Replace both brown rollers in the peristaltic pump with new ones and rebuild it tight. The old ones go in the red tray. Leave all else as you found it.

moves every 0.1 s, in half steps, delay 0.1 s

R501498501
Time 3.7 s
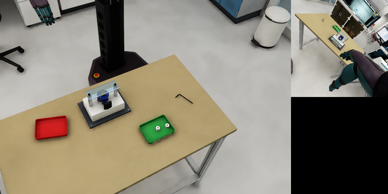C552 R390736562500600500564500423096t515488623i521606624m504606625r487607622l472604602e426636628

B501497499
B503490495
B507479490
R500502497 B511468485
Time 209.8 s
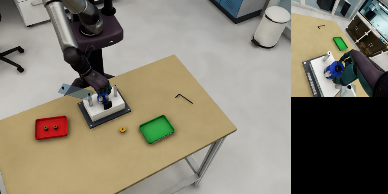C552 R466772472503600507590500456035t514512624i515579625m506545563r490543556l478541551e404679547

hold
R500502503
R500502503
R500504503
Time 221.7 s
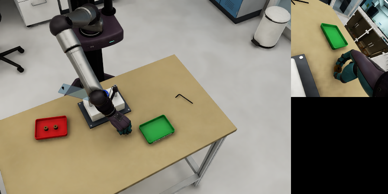C552 R491806439500600500589500455025t515525625i523563626m506565626r490540566l479539560e422708510

Rt501513497i500497498m500493497r500500498l500500498
Rt502515496i499496498m500493497r500500497l501500497
R499496501r500500497
R499482501t501513497i499495499m499493498r500500497l501500497
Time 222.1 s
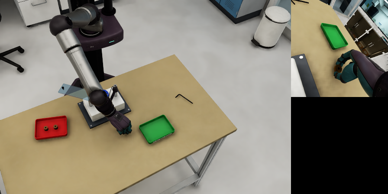C552 R491806439500600500589500455022t516527624i523563625m507564625r490540563l479539557e422708510

R499464501r500500497
R500436503r500500497l500500498
R500410503t500513497i499494498m500492497r500500497l500500498
R500384503500504500500l500500498
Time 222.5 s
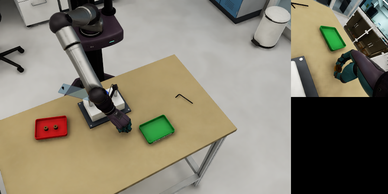C552 R491798439500600500589500455022t516527624i523563625m506564626r490540560l479540554e422703513

R500370503500506500500t500514496r500501498l500501498
R494372509500512500500m500492497l500501498
R490384516500520500500
R479404530500526500500r499501499l500501499
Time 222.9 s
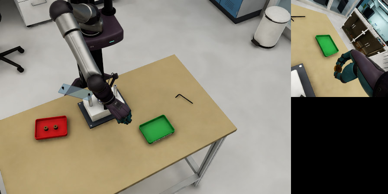C552 R490779440500600500586500449021t516527624i523563625m506564626r491541558l479541552e424692521

R470420544500530500500t501516495i499493498m499491496
R458438560500534500500t501517495m499490496r500501499l500501499
R445454575500538500500r500501499
R431470592500544500500r500501499
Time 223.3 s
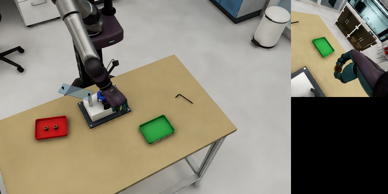C552 R485767448500600500576500434021t516527624i523563625m506564626r490542557l478542551e424679535

R421484605501548501500m500490496r500501499
R418492611501546501500
R421498605501542501500
R435504585500532500500
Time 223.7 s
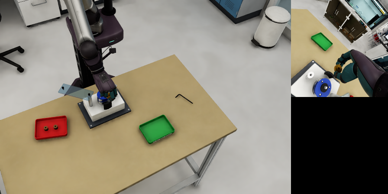C552 R472765464500600500557500418021t516527624i523563625m506564626r490543556l478542551e427667556

R454512564500522500500
R473524538
R486530520
R494526509501502501500
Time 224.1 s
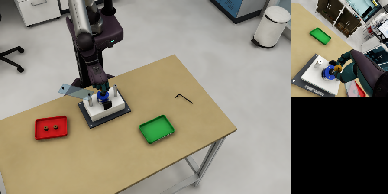C552 R466768472500600500548500412021t516527624i523563625m506564626r490543556l478542551e428665563

hold
hold
hold
hold
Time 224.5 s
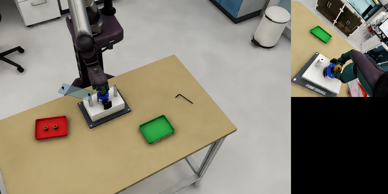C552 R466770473500600500548501412021t516527624i523563625m506564626r490543556l478542551e428665562

hold
R497500500
R499502499
R499504499
R500504500
R499504501
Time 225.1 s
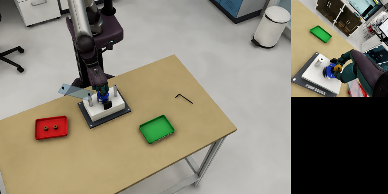C552 R466771472500600500548501412021t516527624i523563625m506564626r490543556l478542551e428665561

hold
R499504501
hold
R499504501
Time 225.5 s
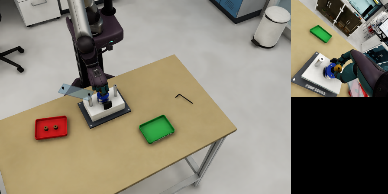C552 R466772472500600500548501412021t516527624i523563625m506564626r490543556l478542551e428666561

R500504503
R500508503
R499498501
hold
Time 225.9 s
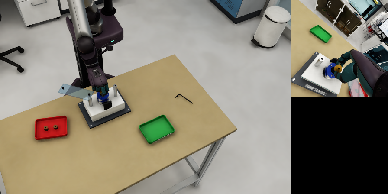C552 R466772472500600500548500412021t516527624i523563625m506564625r490543556l478542551e428666560

hold
Rt500517495
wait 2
R500500503
hold
R500502503
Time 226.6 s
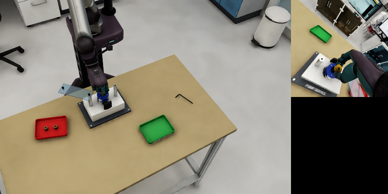C552 R466772472500600500548500412021t515528624i523563625m506564626r490543556l478542551e428666561

hold
R500502500
hold
R501502501
